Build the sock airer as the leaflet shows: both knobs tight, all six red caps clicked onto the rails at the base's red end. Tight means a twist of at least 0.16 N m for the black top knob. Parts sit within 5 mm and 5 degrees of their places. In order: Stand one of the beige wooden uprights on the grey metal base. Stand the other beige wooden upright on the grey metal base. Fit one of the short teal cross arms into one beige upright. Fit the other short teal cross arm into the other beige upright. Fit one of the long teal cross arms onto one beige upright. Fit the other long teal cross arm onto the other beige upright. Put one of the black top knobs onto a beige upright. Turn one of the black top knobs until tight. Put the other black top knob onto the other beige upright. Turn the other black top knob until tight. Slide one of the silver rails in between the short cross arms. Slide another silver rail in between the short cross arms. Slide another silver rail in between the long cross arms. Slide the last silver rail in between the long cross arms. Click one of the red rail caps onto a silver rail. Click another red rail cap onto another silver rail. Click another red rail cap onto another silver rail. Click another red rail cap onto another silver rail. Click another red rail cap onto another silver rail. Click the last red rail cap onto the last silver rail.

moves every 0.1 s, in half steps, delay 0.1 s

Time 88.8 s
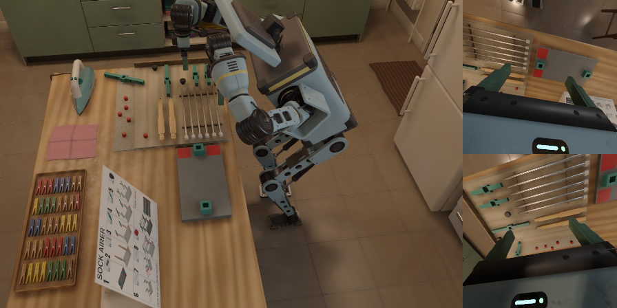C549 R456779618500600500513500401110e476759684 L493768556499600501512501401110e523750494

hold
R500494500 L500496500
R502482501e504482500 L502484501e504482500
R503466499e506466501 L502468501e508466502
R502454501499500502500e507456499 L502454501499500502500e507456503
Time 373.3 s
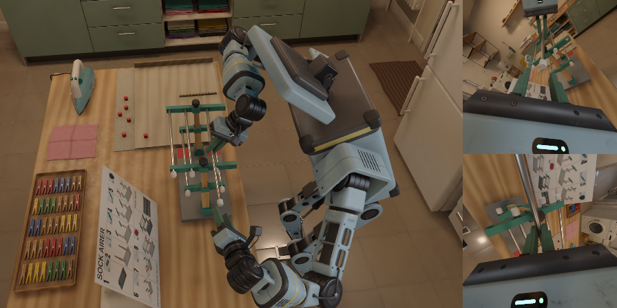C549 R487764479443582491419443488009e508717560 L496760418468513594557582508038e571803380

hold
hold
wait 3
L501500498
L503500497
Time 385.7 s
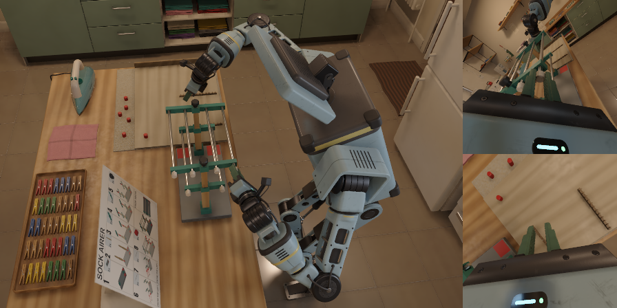C549 R457808593458590513530500595021e532754643 L506779474467510594557582511017e577822395

L499500513
L500500509
L500498504
hold
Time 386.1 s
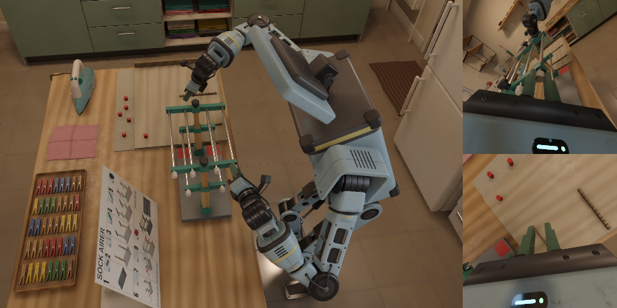C549 R457808593458590513530500595021e532754643 L506779476468510594557582511017e576823396

L500500500
hold
R500500500500500500511 L500500500500500500521
hold
hold
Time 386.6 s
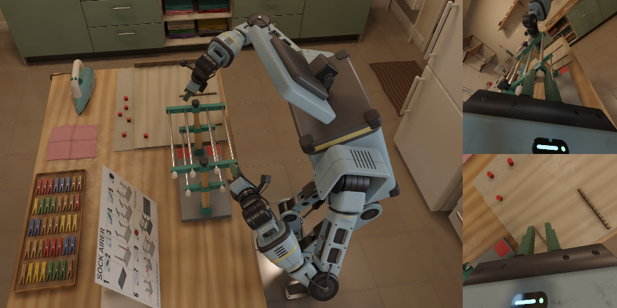C549 R457808593458590513530500595029e532754643 L506779476468510594557582511026e575823396

hold
L503498488
L511496467
L519500440
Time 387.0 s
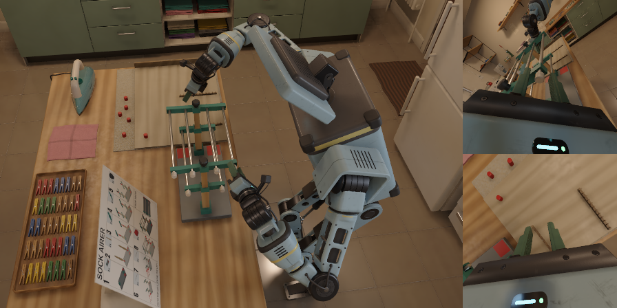C549 R457808593458590513530500595032e532754643 L506778475468510594557582511038e576823395

L520508419501502498500
L518520405
L515532397503502497500
L511538395503504497500
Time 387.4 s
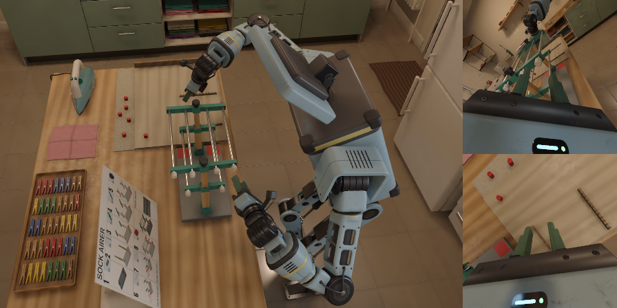C549 R457808593458590513530500595032e532754643 L510780459468510594557581511038e587821391

L510540392503504497500
L510540392502504496500
L511540395502504496500
L509542394502504496500
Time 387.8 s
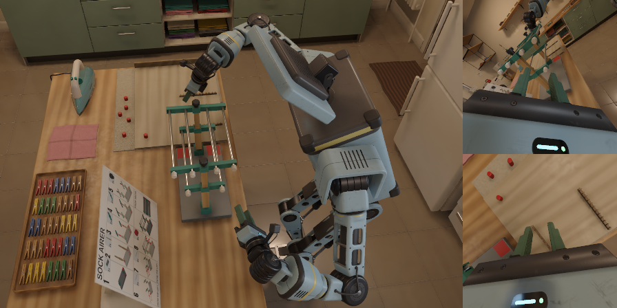C549 R457808593458590513530500595032e532754643 L513789436470508595559580512038e597821390

L510542392502504496500
L512542393502504496500
L510542392502504496500
L509540399
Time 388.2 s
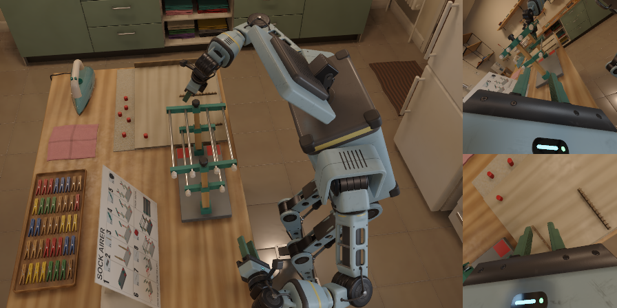C549 R457808593458590513530500595032e532754643 L516797413473507596561578511038e598818388

L510536408502504496500e493456462
Re502494501 L509530423e499442453
L507522442e496454465
L503514464e493478486
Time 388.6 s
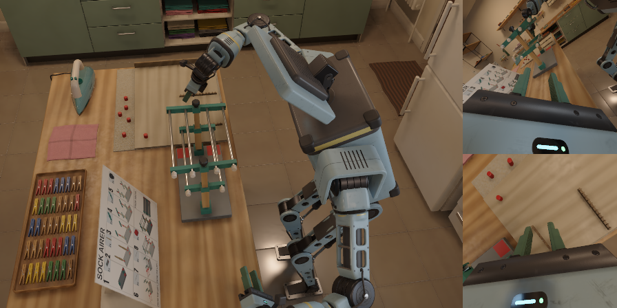C549 R457808593458590513530500595032e532754643 L518805394475506597563577511038e597809380

hold
hold
hold
hold
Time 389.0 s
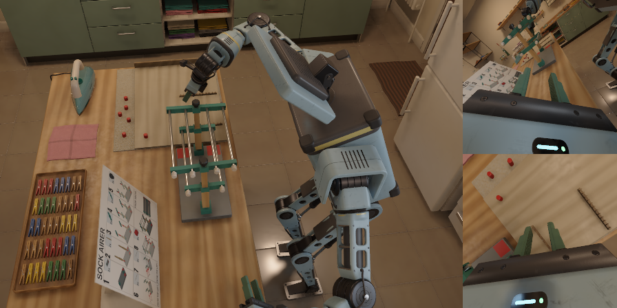C549 R457808593458590513530500595032e532754643 L518807389475506597563577511038e596807379

B500499500
B501495500
B502489499
B504484499
B505479499
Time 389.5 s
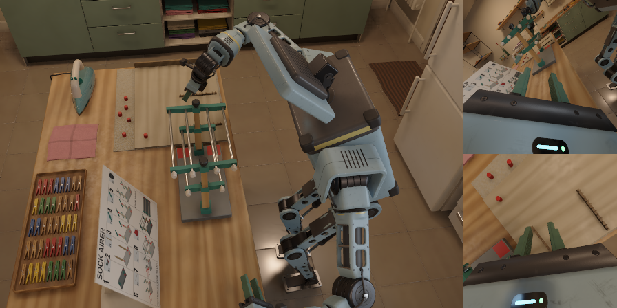C549 R457808594458590514530500595032e532754645 L518807391476506597563577511038e595807381

B505474500
L500500500 B506470499
R501500503 B507467499
B507466499
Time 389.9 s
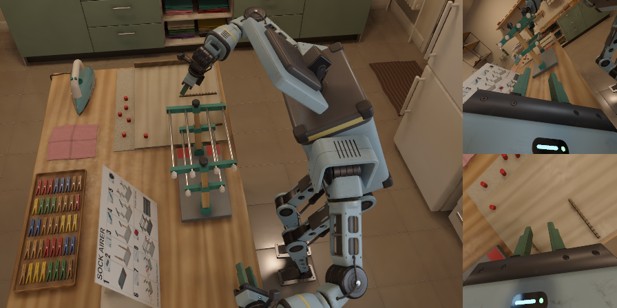C549 R454808605458590514531500595032e528754656 L514807401476506597563577511038e591807391

B507464499
B507464499
B507464499
B507465499
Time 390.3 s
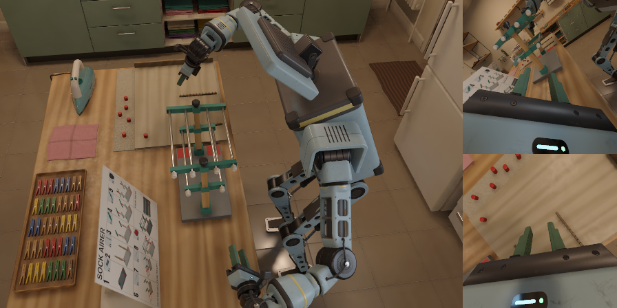C549 R449808621458590514531500595032e524754671 L508807417476507597563577510038e586807406

B507467499
B507470499
B506474499
B504479499
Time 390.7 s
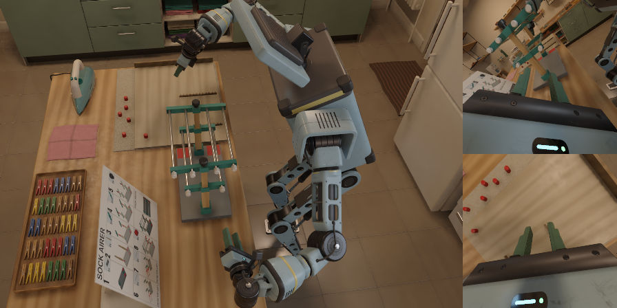C549 R444808635458590514531500595032e520754685 L503806431476507597563577510038e581807420

B503484499
B502489500
B501494500
hold
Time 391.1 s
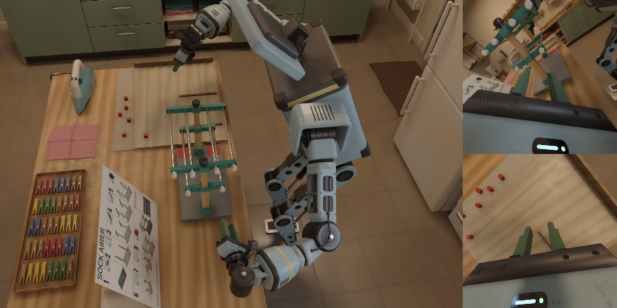C549 R442808643458590514531500595032e518754692 L501806439477507597563577510038e578807427

hold
hold
hold
hold
